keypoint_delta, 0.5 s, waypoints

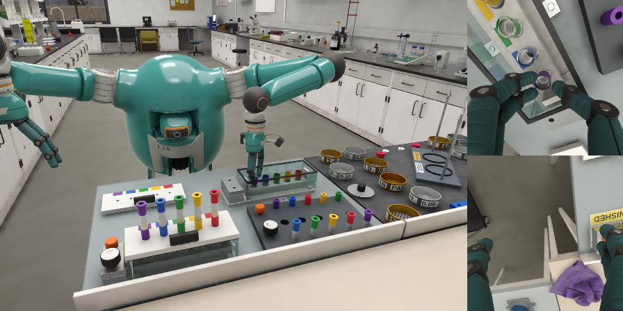R -455 290 603, 0 100 -1, 99 0 15, 126, tips 0 -75 146, 12 74 147, -12 74 147. L 65 451 851, 2 100 5, -27 5 -96, 17, tips 0 17 146, 12 -18 146, -12 -16 147. Camera 527, 0 41 91, 100 -1 0

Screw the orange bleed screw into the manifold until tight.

R500500500 L508464458512500495475500505t500501500i500500500m500498500
